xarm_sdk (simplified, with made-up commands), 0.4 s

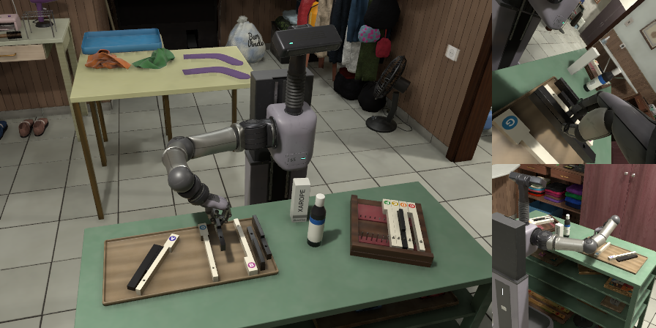R 421 -353 102, 0 0 -100, -2 100 0, 8, tips 13 30 105, 20 51 106, 5 50 106, -9 35 47. Base. Camera 1377 -507 945, -81 20 -55, 23 97 2
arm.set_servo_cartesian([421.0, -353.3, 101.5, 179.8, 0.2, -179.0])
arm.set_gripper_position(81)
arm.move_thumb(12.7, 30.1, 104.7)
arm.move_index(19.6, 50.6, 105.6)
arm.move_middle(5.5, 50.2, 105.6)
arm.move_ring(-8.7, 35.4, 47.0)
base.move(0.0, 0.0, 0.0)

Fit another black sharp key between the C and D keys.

arm.set_servo_cartesian([435.5, -289.4, 154.1, 179.4, -0.2, -180.6])
arm.set_gripper_position(0)
arm.move_thumb(14.5, 46.5, 98.5)
arm.move_index(18.3, 42.6, 102.9)
arm.move_middle(4.9, 42.3, 102.0)
arm.move_ring(-8.7, 35.4, 46.9)
